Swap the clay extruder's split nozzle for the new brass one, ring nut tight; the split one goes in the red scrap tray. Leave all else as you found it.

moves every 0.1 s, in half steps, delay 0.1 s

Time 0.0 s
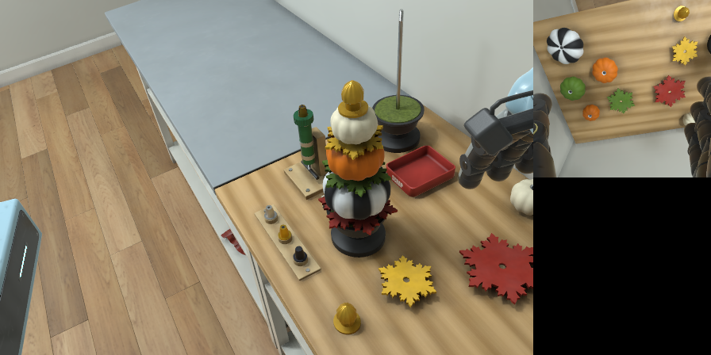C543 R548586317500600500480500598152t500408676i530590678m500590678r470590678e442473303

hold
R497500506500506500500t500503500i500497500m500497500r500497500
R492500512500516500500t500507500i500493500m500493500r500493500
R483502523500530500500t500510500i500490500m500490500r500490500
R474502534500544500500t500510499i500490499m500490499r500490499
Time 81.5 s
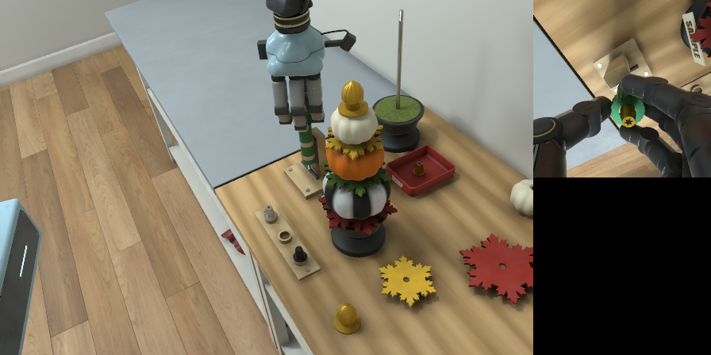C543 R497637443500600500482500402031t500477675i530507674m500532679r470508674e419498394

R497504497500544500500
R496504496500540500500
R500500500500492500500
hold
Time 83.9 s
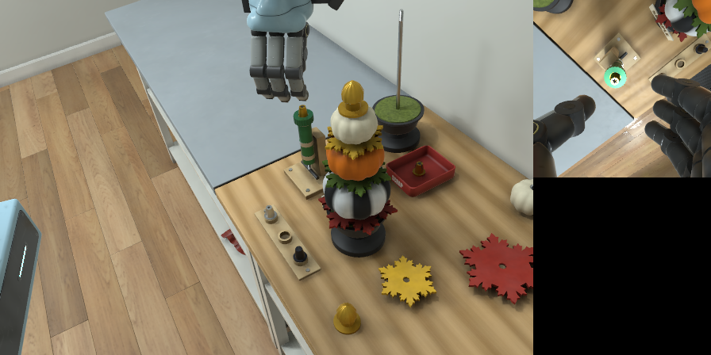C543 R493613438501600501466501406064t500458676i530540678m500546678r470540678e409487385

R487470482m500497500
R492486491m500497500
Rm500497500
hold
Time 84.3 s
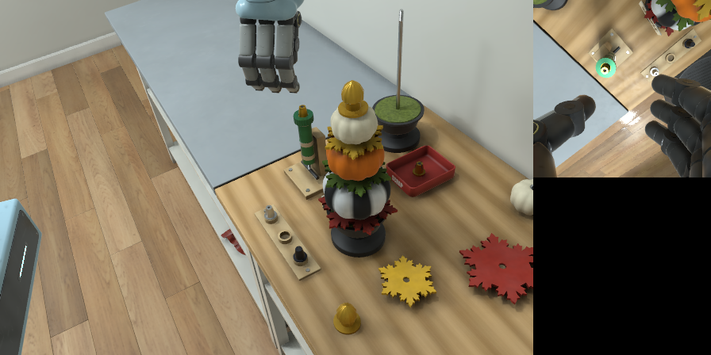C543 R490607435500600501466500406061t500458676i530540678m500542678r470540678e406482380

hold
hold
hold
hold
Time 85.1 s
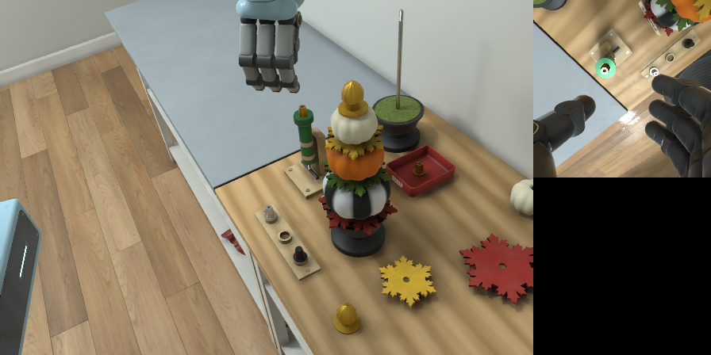C543 R490607435500600500466500406060t500458676i530540678m500541678r470540678e406482380

done
